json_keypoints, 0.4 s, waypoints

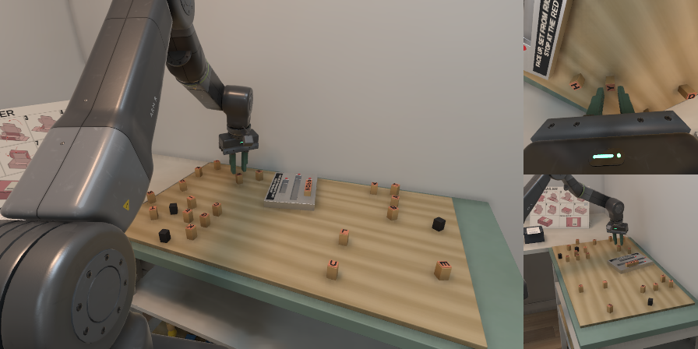R 741 27 64, 17 13 -98, -60 80 0, 25. Camera -87 -232 423, 89 20 -41, 20 -98 -4
{"arm": {"points": [720.5, 11.6, 181.3, 754.4, 8.7, 64.0, 727.5, 44.5, 63.9]}}

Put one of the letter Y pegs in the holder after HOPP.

{"arm": {"points": [725.3, 14.9, 161.9, 758.8, 11.9, 44.5, 732.2, 47.9, 44.6]}}
